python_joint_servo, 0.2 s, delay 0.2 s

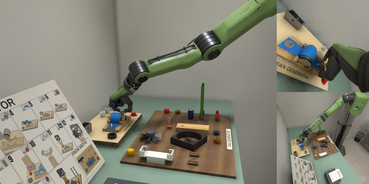R joints 23 43 44 -63 48, 412 -671 55, -29 -11 -95, 35 -94 0, 9, tips 17 30 107, 18 63 108, 6 44 67, -10 41 60. Torso joints 849. Base. Camera 1091 114 428, -68 -68 -27, -70 71 -3
arm.servo_j([0.396, 0.758, 0.775, -1.092, 0.833])
arm.gripper.move(0.009)
arm.move_thumb(0.017, 0.030, 0.107)
arm.move_index(0.018, 0.063, 0.108)
arm.move_middle(0.006, 0.044, 0.067)
arm.move_ring(-0.010, 0.041, 0.060)
torso.move(0.849)
base.move(0.000, 0.000, 0.000)

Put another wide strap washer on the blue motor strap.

arm.servo_j([0.399, 0.760, 0.774, -1.094, 0.831])
arm.gripper.move(0.000)
arm.move_thumb(0.017, 0.033, 0.105)
arm.move_index(0.018, 0.060, 0.107)
arm.move_middle(0.006, 0.044, 0.068)
torso.move(0.844)
